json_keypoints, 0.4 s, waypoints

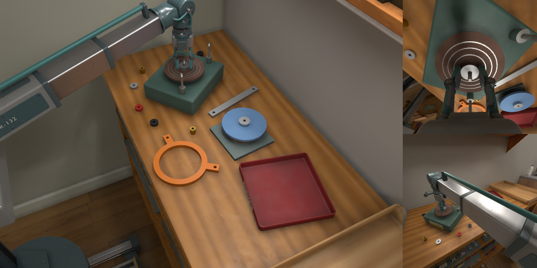R 816 207 118, 0 0 -100, 90 -44 0, 36. Base. Camera 419 -774 916, 28 60 -75, 90 -44 -1
{"arm": {"points": [815.8, 207.3, 238.4, 790.4, 219.3, 118.4, 841.0, 194.7, 118.4]}, "base": [0.0, 0.0, 0.000]}

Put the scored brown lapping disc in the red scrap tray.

{"arm": {"points": [816.2, 205.1, 290.6, 795.3, 215.1, 170.6, 837.2, 194.8, 170.7]}, "base": [-0.1, 0.0, 0.000]}
